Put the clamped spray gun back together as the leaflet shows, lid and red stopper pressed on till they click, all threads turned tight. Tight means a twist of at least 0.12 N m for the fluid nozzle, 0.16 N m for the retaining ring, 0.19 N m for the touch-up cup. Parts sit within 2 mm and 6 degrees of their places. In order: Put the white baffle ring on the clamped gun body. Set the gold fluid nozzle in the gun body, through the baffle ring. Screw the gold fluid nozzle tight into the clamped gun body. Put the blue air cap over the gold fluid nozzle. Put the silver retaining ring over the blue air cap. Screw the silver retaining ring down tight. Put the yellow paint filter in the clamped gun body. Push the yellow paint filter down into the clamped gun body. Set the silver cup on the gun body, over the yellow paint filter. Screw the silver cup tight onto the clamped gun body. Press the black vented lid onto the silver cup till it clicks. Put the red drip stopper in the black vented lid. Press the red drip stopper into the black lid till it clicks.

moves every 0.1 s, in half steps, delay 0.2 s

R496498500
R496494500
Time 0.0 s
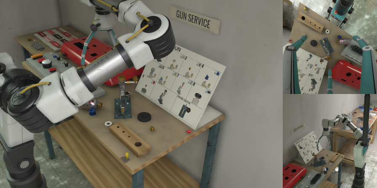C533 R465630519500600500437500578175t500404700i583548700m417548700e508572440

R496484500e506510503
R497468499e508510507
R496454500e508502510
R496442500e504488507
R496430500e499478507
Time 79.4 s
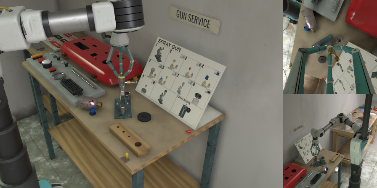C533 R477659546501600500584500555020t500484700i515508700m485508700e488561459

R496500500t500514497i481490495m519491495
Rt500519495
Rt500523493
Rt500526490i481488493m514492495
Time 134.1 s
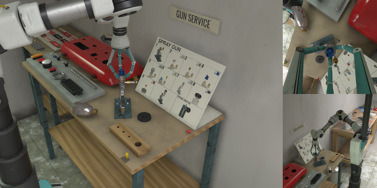C533 R477661546500600500583500556035t500476698i521512699m481512698e485550463

R494496501502606499500
R492496502502598499500i467485487m525478488e497492504
R494496501500590500500e497494504
R494496501500570500500i466487487m524477488
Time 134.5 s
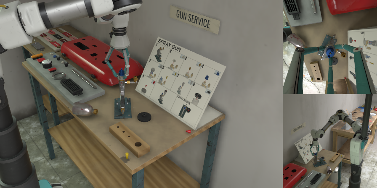C533 R477662546501600500600499494035t500476698i523511699m482513698e485549464

R495496503i464489487m522475488
R495496503500520500500i462493487m519471488
Ri461495487m517469488
Ri460496487m516467488
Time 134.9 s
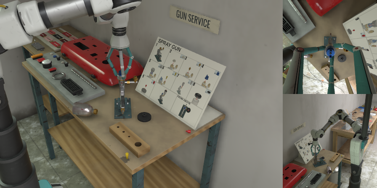C533 R477662546500600500591500460035t500477698i525506698m486518698e484548464

hold
Rt500517495i472492491m517478491
Rt500506499i490499498m505491498
Rt500499500i501500500m499500500
Rt500499500i501501500
Rt500498500i501501500m498500500
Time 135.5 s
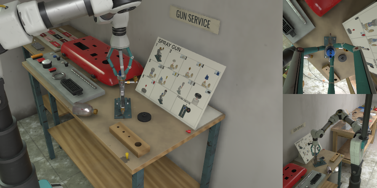C533 R477661546500600500591500458037t500476698i526506699m486519698e484548465

Rt500498500i502501500
Rt500495500i503504500m494500500
Rt500495501i502506501m490499501
Rt500496501i500507501m490498501
Rt500498501m494498501
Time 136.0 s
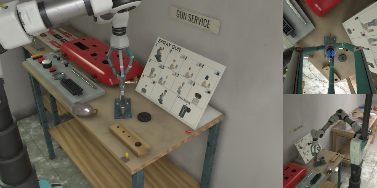C533 R477661546500600500590500457044t500472698i529508699m482520698e484548465

Ri499503500m498498500
Rt500499500m499499500
Rt500499500
hold
